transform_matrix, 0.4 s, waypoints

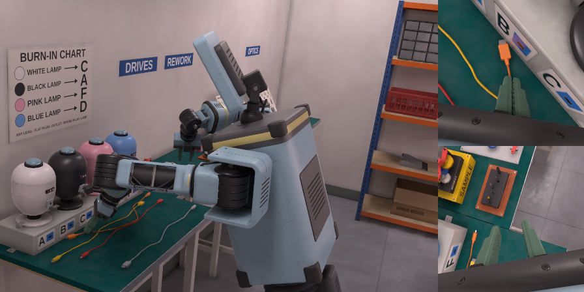R 474 -378 182, 22 -40 -89, -88 -48 0, 34. L 593 110 23, 40 30 -86, 60 -80 0, 2. Base. Camera -322 1352 807, 34 -90 -28, -92 -38 10
right matrix: 0.426 -0.878 0.217 0.474 -0.781 -0.479 -0.401 -0.378 0.456 0.001 -0.890 0.182; gripper: 0.034
left matrix: 0.689 0.601 0.405 0.593 0.521 -0.799 0.300 0.110 0.504 0.004 -0.864 0.023; gripper: 0.002
base: 0.000 0.000 0.000

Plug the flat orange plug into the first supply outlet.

left matrix: 0.598 0.724 0.344 0.561 0.624 -0.690 0.367 0.110 0.503 -0.005 -0.864 0.022; gripper: 0.000
